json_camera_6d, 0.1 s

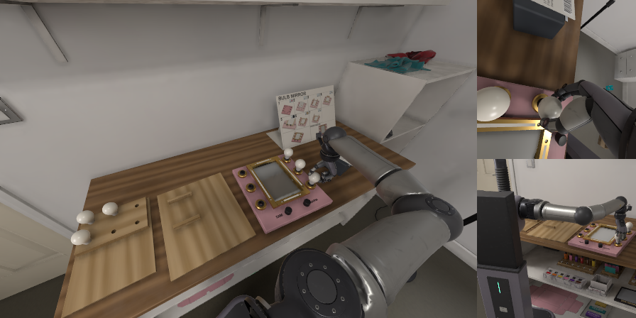R 324 74 670, -47 61 64, 85 50 16, 39, tips 12 14 104, 20 66 106, 5 65 105, -8 37 47. Base. Head -40 43. Camera 600, 0 -73 -68
{"arm": {"position": [0.324, 0.074, 0.670], "rotation": [0.224, -0.614, 0.756, 0.851, 0.502, 0.155], "gripper": 0.039, "thumb": [0.012, 0.014, 0.104], "index": [0.020, 0.066, 0.106], "middle": [0.005, 0.065, 0.105], "ring": [-0.008, 0.037, 0.047]}, "base": [0.000, 0.000, 0.000], "head": [-0.700, 0.749]}

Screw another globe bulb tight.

{"arm": {"position": [0.322, 0.075, 0.670], "rotation": [0.736, -0.409, 0.539, 0.574, 0.799, -0.178], "gripper": 0.024, "thumb": [0.014, 0.022, 0.103], "index": [0.019, 0.062, 0.105], "middle": [0.005, 0.061, 0.105], "ring": [-0.008, 0.037, 0.047]}, "base": [0.000, 0.000, 0.000], "head": [-0.700, 0.749]}
